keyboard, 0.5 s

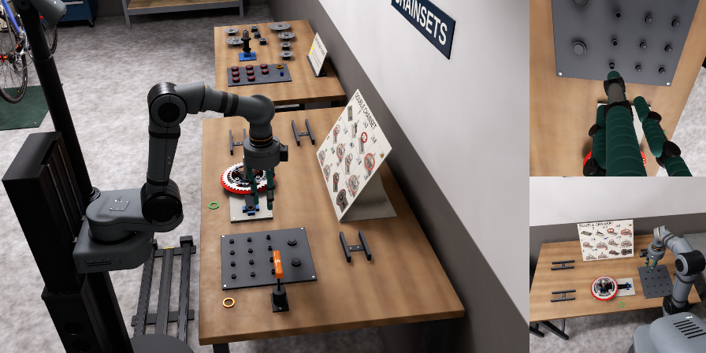R -44 902 1189, 1 100 1, -57 1 -82, 40. Base. Camera 1070, -3 57 82, 100 5 0

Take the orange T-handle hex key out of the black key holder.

> d15 r10 s137 q39
